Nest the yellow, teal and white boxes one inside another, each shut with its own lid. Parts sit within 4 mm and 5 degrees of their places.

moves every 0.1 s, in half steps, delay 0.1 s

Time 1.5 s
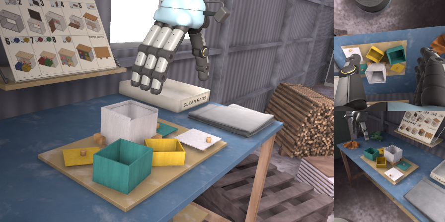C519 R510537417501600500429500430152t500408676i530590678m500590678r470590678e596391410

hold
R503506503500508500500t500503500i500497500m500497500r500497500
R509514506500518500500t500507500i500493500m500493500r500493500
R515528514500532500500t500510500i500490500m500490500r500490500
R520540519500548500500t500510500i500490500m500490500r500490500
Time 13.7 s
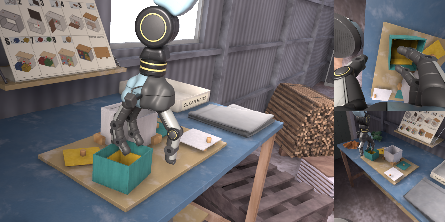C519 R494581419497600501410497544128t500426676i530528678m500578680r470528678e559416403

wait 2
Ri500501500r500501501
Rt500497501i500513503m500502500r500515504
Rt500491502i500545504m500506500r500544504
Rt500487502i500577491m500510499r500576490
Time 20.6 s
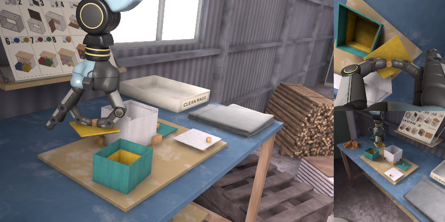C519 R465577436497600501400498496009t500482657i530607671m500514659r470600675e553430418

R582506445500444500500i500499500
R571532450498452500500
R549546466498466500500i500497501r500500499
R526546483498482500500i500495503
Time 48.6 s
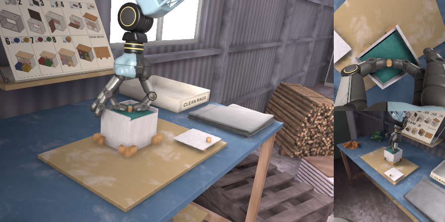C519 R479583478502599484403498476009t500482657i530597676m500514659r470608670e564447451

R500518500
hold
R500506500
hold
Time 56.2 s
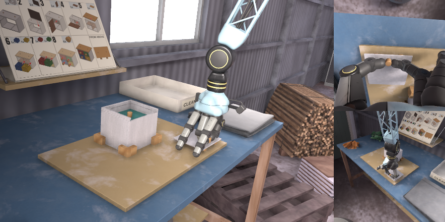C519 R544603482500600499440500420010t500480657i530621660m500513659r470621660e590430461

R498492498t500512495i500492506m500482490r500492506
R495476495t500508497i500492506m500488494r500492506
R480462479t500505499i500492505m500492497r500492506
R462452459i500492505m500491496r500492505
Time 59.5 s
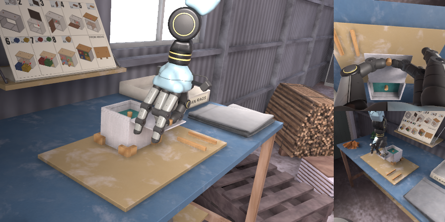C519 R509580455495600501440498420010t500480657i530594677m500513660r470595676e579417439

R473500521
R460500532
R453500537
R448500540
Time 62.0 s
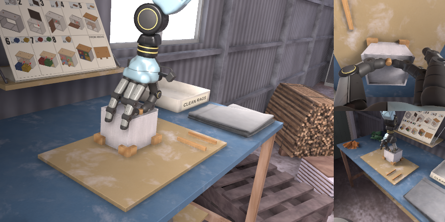C519 R487580472495600501440498420021t500475657i530599674m500520660r470599674e571431447

Rt500498501i500516489r500515490
Ri500514489r500513491
R500496500t500501501i500511491r500511491
R500482500r500508494
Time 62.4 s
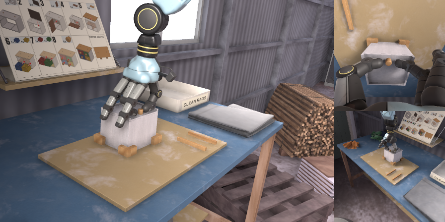C519 R487580472495600501440498420028t500472658i530619661m500524660r470619662e571431447

R500460500i500504497
R502432500t500502500
R502412500
R500408500
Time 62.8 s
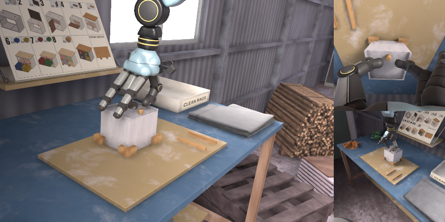C519 R487570472495600502440498420027t500473658i530625657m500524660r470625657e576424445

R500414500
R500432500
R502454500
R500478500
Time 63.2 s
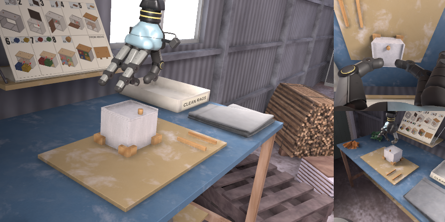C519 R487554472495600502440498420026t500474658i530625657m500524660r470624657e581417442

hold
hold
hold
hold
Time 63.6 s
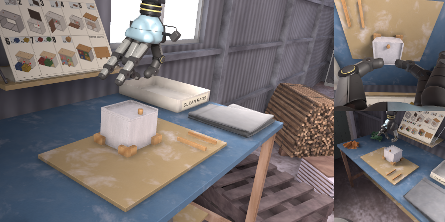C519 R487553472495600501440498420026t500474658i530625657m500524660r470624657e581417442

hold
hold
hold
hold
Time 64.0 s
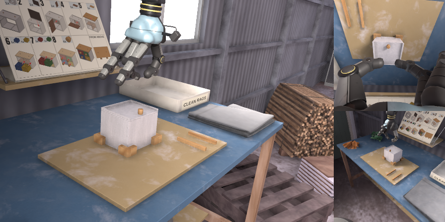C519 R487553472495600501440498420026t500474658i530625657m500524660r470624657e581417442

hold
hold
hold
hold
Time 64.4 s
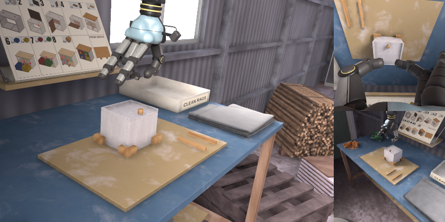C519 R487553472495600501440498420026t500474658i530625657m500524660r470624657e581417442

done
